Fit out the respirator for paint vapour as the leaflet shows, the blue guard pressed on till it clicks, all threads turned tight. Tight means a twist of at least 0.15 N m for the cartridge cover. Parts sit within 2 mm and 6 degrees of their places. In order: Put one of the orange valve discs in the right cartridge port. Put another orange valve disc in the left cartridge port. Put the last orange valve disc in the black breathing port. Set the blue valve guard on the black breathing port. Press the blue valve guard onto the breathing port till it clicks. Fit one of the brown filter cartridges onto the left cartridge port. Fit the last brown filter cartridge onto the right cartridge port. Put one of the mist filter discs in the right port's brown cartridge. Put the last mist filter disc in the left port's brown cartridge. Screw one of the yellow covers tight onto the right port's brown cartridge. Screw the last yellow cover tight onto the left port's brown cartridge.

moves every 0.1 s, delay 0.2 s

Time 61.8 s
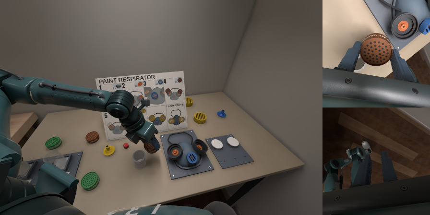C539 R614590251500600500580500440019e621543178 L491604322532594507578478442055e396538317 E523538

L529505501
L514503501501499498500
hold
L499500500500500500500
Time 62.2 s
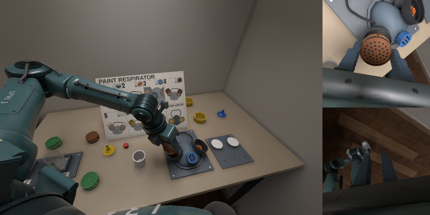C539 R614590251500600500580500440019e621543178 L507606322536593507577475442055e413538328 E523538

hold
L500500501
L500501501
L502505500
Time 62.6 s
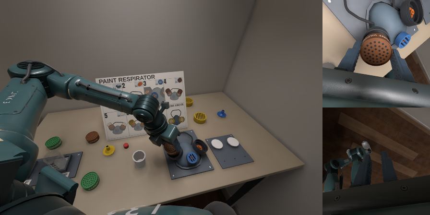C539 R614590251500600500580500440019e621543178 L507606322537593508577475442055e414539328 E523538

L504510499
L504511500e506501503
L504509501e505500503
R500500500e500500500 L504509502
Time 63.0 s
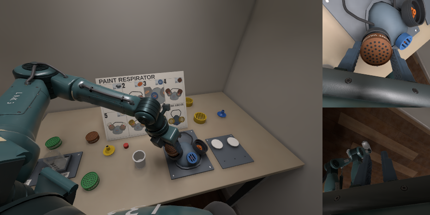C539 R614591251500600500580500440019e621543178 L508609322536593508577475442055e415540329 E523538

L504511501
L504514501
L505516501
L504515501
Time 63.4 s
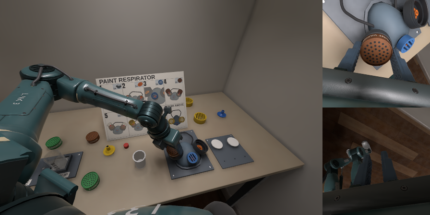C539 R614591251500600500580500440019e621544178 L509612323537593508577475442055e417541330 E523538

L504515501
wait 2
L501508501
L499502500
L498499500
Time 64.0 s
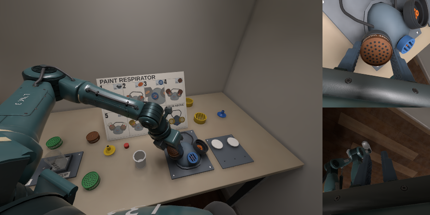C538 R614591252500600500580500440019e621544178 L510613323537592509577475441055e419542331 E523538

L498497500
hold
L500498500
hold
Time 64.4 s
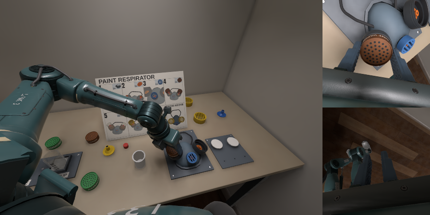C539 R614590251500600500580500440019e621543178 L509612322536593508577475442055e417542330 E523538

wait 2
L501501500
L501503500500500499511e502499500
hold
L500501500
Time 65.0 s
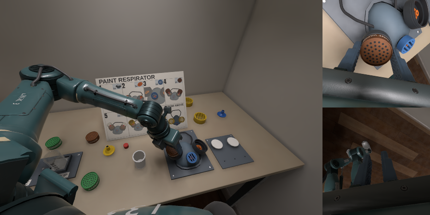C539 R614591251500600500580500440019e621543178 L509612322536593508577475442055e417542330 E523538

hold
hold
hold
L496490499
L489480499500500501500
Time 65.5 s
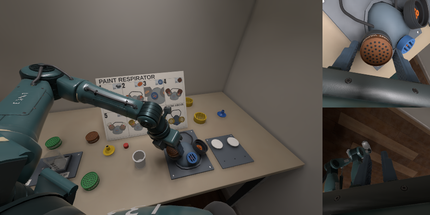C539 R614590251500600500580500440019e621543178 L509612322537593508577474442066e417541330 E523538

L478481502499499502500
L467489507498498503500
L456495512498497505500
L448498515498496506500e459498472
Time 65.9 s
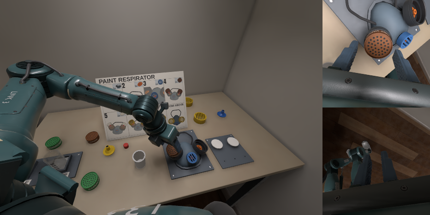C539 R614590251500600500580500440019e621544178 L504606323536593508578475442066e412538327 E523538

L444500515497496506500e458500467
L444502515497496506500e462503466
L445503515498496507500
L445504516498496507500
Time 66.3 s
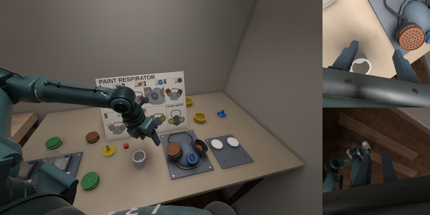C539 R614591251500600500580500440019e621543178 L483605328529596506582479447066e394538315 E523538

L445506516498496506500
L445506516498496506500
L444507516498496507500
L444508516498496507500
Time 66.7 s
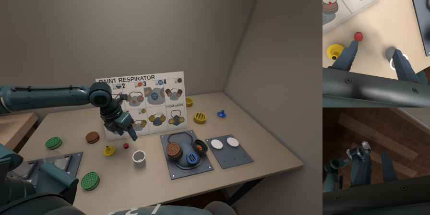C539 R614591251500600500580500440019e621543178 L460607335520598504587485453066e382541301 E523538

L445510515498496507500
L446512515498495507500
L446514516499495506500
L449516515499496506500
